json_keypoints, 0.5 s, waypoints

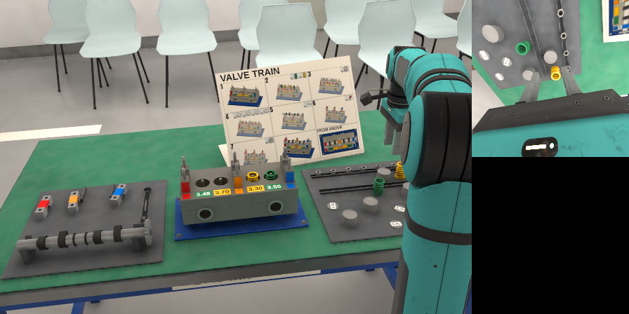R 723 -160 897, 0 1 -100, 99 10 0, 43. Camera -269 224 1500, 85 3 -53, 0 -100 -5
{"arm": {"points": [722.9, -161.8, 1016.9, 691.7, -163.7, 896.9, 753.9, -157.3, 896.9]}}

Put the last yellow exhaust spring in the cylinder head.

{"arm": {"points": [735.0, -200.7, 982.2, 703.6, -204.3, 862.3, 765.8, -197.9, 862.1]}}
